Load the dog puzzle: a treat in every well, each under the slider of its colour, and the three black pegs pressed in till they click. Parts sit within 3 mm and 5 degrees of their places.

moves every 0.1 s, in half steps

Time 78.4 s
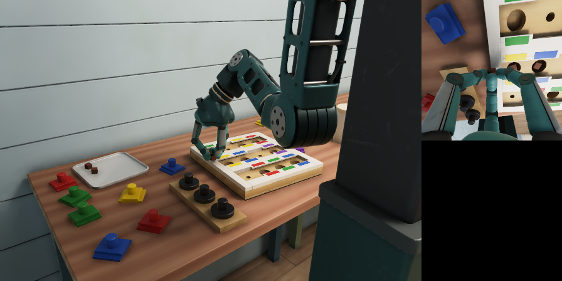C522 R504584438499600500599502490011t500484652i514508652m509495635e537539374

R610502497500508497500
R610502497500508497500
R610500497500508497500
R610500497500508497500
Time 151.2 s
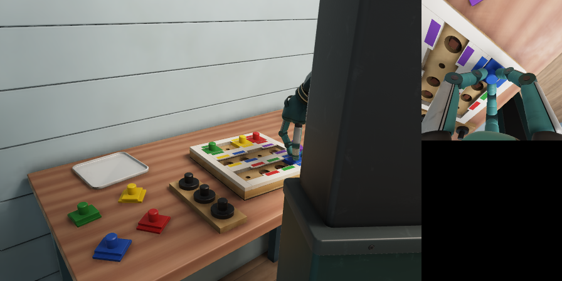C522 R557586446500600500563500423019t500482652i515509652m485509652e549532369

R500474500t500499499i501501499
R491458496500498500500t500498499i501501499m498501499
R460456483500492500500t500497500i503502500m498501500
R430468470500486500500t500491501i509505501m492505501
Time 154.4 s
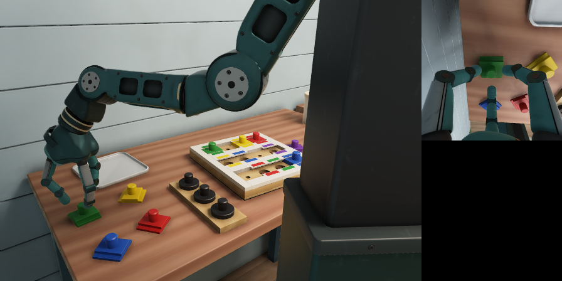C522 R430587393500600500597500522043t500470652i526515652m474515653e510523378

R501512498502500501500t500504500i497498500m504498500
R502522497t500509500i492496500m508495500
R502524497t500512500i490494500m511494500
R500518500t500508500i493496500m507496500
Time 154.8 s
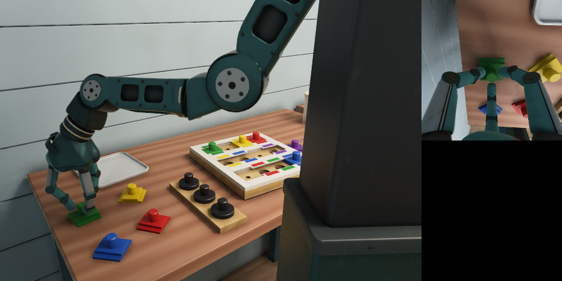C522 R430591392500600500597500522025t500480652i518511652m482510653e510523377

R500510500t500505498i494497497m507496497
Rt500502500i499499500m502499500
Rt500502499i498499499m503498498
Rt500508497i490494496m510494495
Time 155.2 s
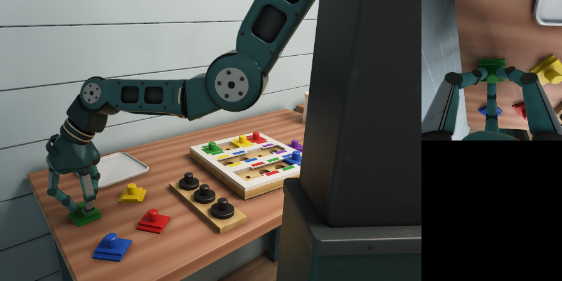C522 R430592392500600500597500522019t500483652i516509652m485509652e510523377

Rt500511495i486492493m515492492
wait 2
Ri487492493
Rt500510495
Ri486492492m514492492
Rt500511495m515492492
R502496501i485491492
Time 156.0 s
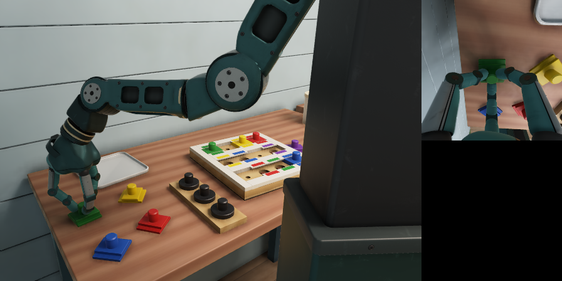C522 R430592392500600500597500522016t500484651i515509651m486508651e510523377

R503478502500502500500i485491491m516491491
R512458504t500512494i484491491
R539444514500504500500
R569442524500504500500m517490491
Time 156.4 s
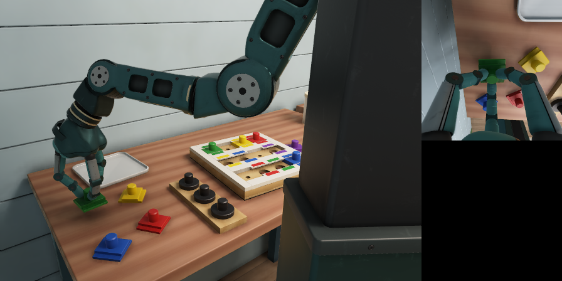C522 R436582395499600500598501520016t500484651i515508651m486508651e515525377

R592458531500506500500t500514493i482489489m518490489
R601478535501506498500
R607490537500506497500
R605494536498506499500
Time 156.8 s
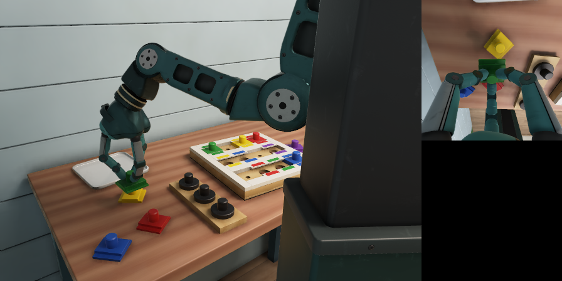C522 R458577402499600500599501516016t500484651i515508651m486508651e531530374

R605496536498508499500
R607496537501508498500
R606494539501508498500
R605494536501506498500
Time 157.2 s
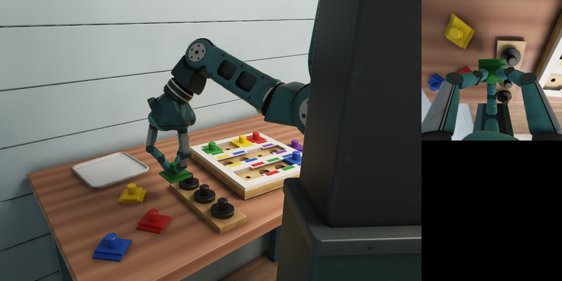C522 R481576411499600500600501510016t500484651i515508651m486508651e545532368

R604494537501506498500
R604494537500508497500
R604496537500508497500
R604498537501506498500
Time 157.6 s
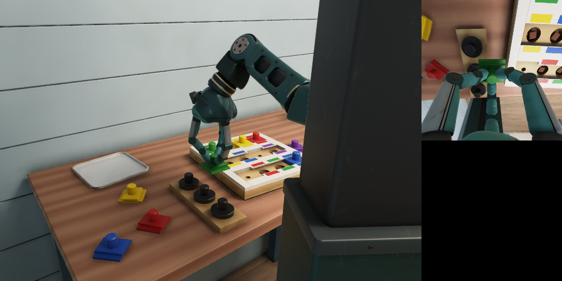C522 R503575418499600500600501504016t500484651i515508651m486508651e550532362

R604506537501506498500
R598516535
R571530525500504497500
R538538516
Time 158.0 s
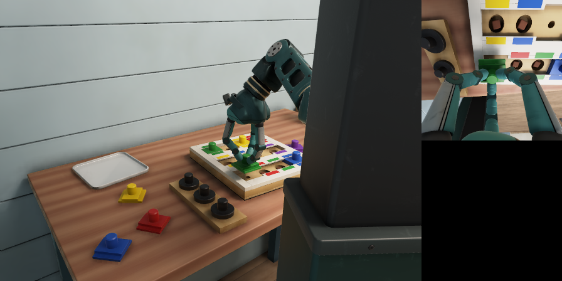C522 R521579425499600500600501501016t500484651i515508651m486508651e548532360

R514526508
R503508502
hold
R500500500
hold
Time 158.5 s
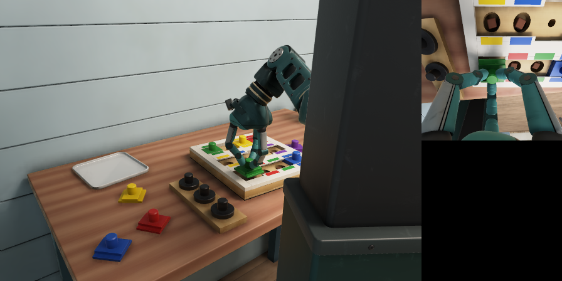C522 R522582425500600501600500501016t500484651i515508651m486508651e548532360

R499502502500502500500
R497504500500504500500
R497506500
R498508499
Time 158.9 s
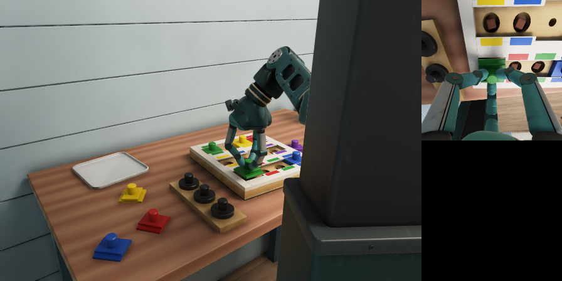C522 R522582425500600500600500499016t500484651i515508651m486508651e548532360

R500510500
R500510500
R500510500
R500510500
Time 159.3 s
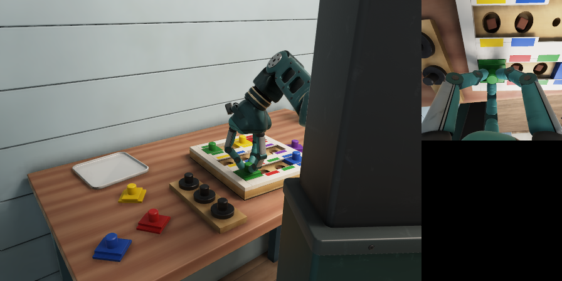C522 R522585425500600501600500499016t500484651i515508651m486508651e548532360

R500510500
hold
hold
R502500501
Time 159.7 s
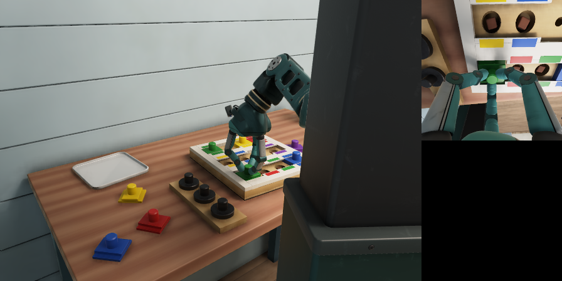C522 R522586425500600501600500499016t500484651i515508651m486508651e548532360

R512500507t500512494i484490491m516491491
R522500514499500502500t500511495i485491492m515492492
R536500522t500510495i486492492m514493493
R549500529m514493493
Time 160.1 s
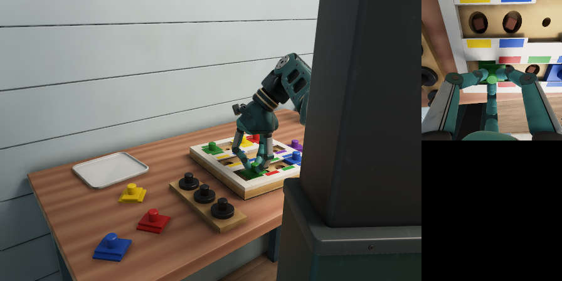C522 R528586429499600500600501499016t500484651i515508651m486508652e548532362

R556500532t500509495i487492493m513493493
R556500532t500509496m513494494
R553500532i488493494m512494494
R552500531i487492493m513493493
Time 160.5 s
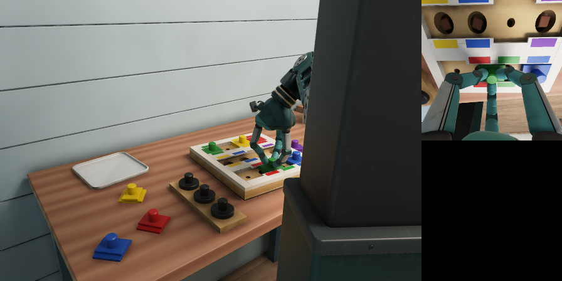C522 R540586436499600500600501499017t500484652i515509651m486508652e548532369

R542500524
R530500517
R516500509i488493494m512494494
Rm512494494
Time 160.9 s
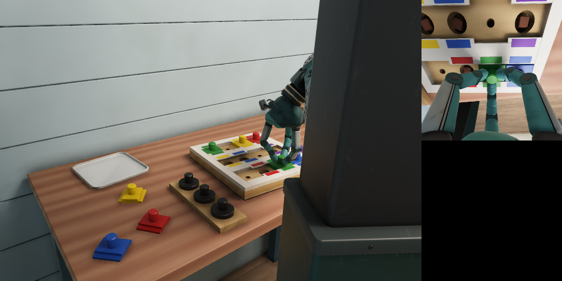C522 R545586439499600500600501499017t500484652i515509651m486508652e549532374

Rt500509496m512494494
Rt500508496i489493494m511494494
Rt500506497i491495496m509496496
Rt500502499i497498499m503499499
R500496500t500499500i501500500m499500500
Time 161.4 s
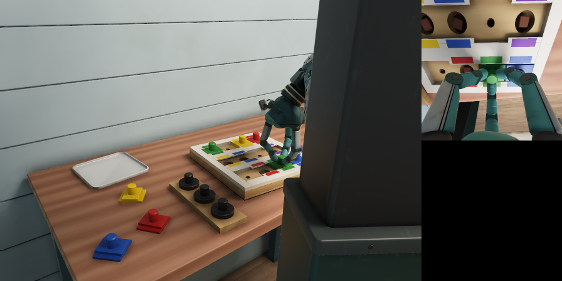C522 R545586439499600500600501499017t500483652i515509652m485508652e549532374

R498476499t500499500i501501500
R491460496500496500500t500498500i501501500m499501500
R462466474500484500500t500498500i502501500m498501500
R431484452500470500500t500492500i507504500m492504500
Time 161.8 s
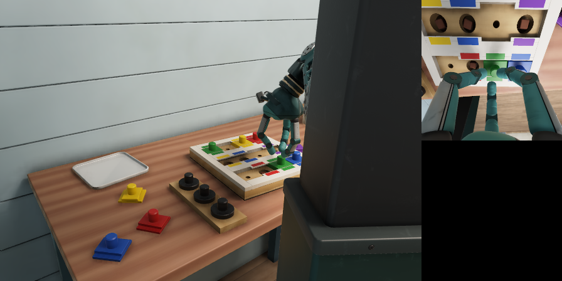C522 R542580437499600500600501504021t500481652i517510652m484509652e549532373

R417498444500464500500t500489500i509505500m490506500
R419502445500462500500
R424504448500462500500t500495501
R427504451499462502500
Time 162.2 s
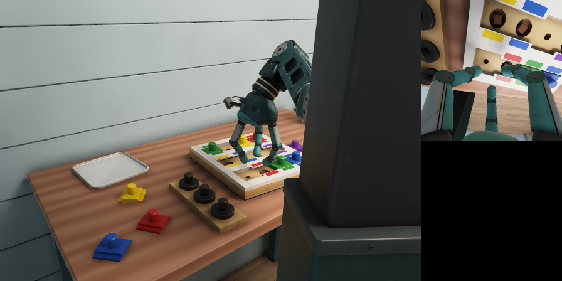C522 R524580424501600501595499532042t500470652i525514652m475515652e548532365

R430504453499462502500
R430502453499462502500
R430502453499462502500
R432502454499462502500
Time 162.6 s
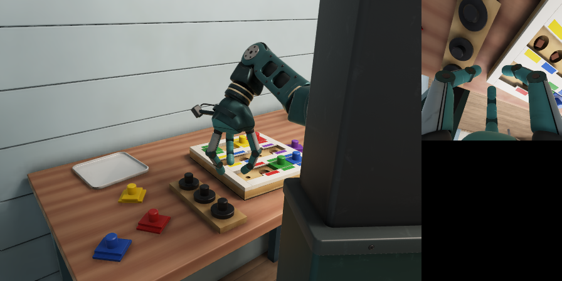C522 R509580414501600500582499558043t500470653i526515652m474515652e548532364

R432504454499462502500
R430504453499462502500
R430502453499462502500
R430502453499462502500
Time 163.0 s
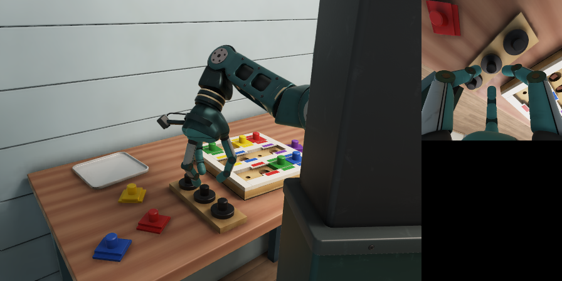C522 R494581404501600500562499579043t500470653i526515652m474515652e547532367

R429504452499462502500
R425504450499462502500
R422508447499462502500
R422514447499464502500
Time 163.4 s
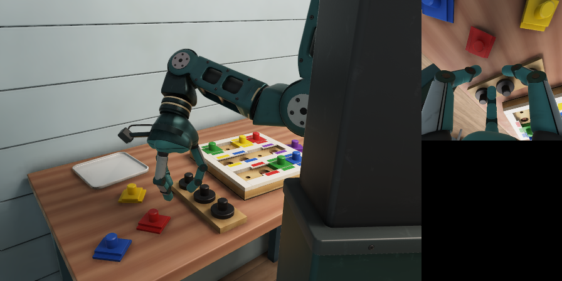C522 R478582392501600500536499593043t500470653i526515652m474515652e539531372

R440522460499472502500
R461528476499480502500
R481520488499490502500
hold
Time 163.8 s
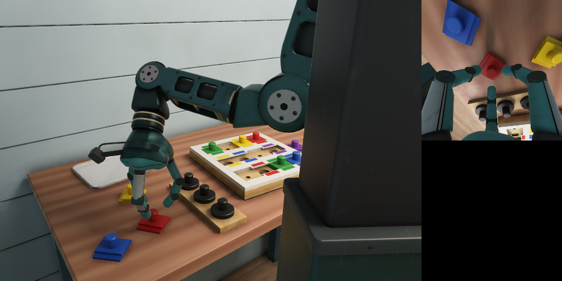C522 R469587386500600500521500598043t500470653i526515652m474515652e531530374

hold
hold
R502510501t500504499i498499500m502499500
R502522501500498500500t500509499i494496500m507496500
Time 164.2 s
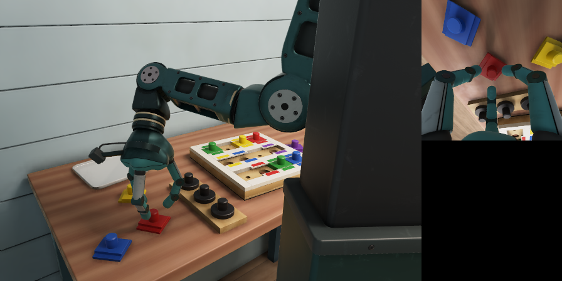C522 R469588386500600500521500598043t500471653i525515652m474515652e532530374

R502524501t500512500i491495500m510494500
R502518501t500510500i490494500m510494500
R502510501t500501500i497498499m503498499
Rt500507497i490494496m510494496
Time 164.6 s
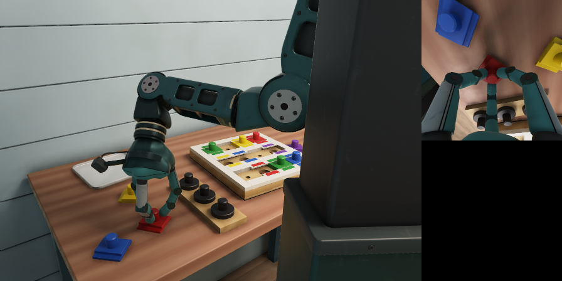C522 R469592386500600500520500598021t500482652i516509652m484509652e532530374

Rt500513494i484491491m516491491
Rt500514494i483490491m517490491
R498496499500502500500t500513494
R500486500500508500500t500513494m516491491
